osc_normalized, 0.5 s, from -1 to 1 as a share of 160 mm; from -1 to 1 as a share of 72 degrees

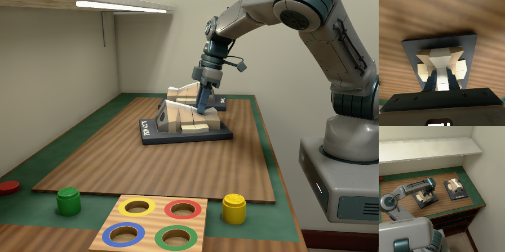R 479 -62 82, 25 7 -97, -28 96 0, 26. Base. Camera 409 924 334, 10 -95 -30, -99 -10 0

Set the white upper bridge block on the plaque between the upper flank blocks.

[0.001, 0.001, -0.004, -0.004, 0.004, 0.000, 0.26, 0.000, 0.000, 0.000]
